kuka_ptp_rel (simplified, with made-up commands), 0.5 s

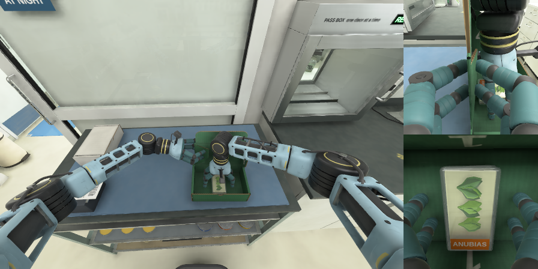R joints 68 23 -91 81 78 -81 -31, 451 -72 912, -15 0 -99, 0 100 0, 102, tips 18 -59 131, 19 59 131, -19 59 132, -19 -54 133. L joints 50 34 -68 74 140 -53 -3, 517 -1 1034, -1 -97 -24, -100 0 1, 2, tips 19 11 127, 19 -7 128, -19 -6 128, -19 11 129. Torso joints 820. Base. Head 0 45. Camera 136 1 1523, 71 0 -71, 0 -100 0

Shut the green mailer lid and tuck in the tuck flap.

R: PTP_REL {A1 6.61, A2 7.02, A3 2.34, A4 18.04, A5 -0.94, A6 -4.37, A7 1.18}
R: GRIP(89.0)
R: SET_thumb({thumb_x 0.0, thumb_y 7.0, thumb_z 2.0})
R: SET_index({index_x 0.0, index_y -10.2, index_z 1.9})
R: SET_middle({middle_x 0.0, middle_y -6.4, middle_z 1.0})
R: SET_ring({ring_x 0.0, ring_y 2.5, ring_z -0.3})
L: PTP_REL {A1 -0.07, A2 0.02, A3 0.01, A4 0.01, A5 0.02, A6 0.00, A7 -0.08}
L: GRIP(0.0)
L: SET_thumb({thumb_x 0.0, thumb_y -2.7, thumb_z -1.1})
L: SET_index({index_x 0.0, index_y 1.8, index_z -2.2})
L: SET_middle({middle_x 0.0, middle_y 2.5, middle_z -2.1})
L: SET_ring({ring_x 0.0, ring_y -2.8, ring_z -3.0})
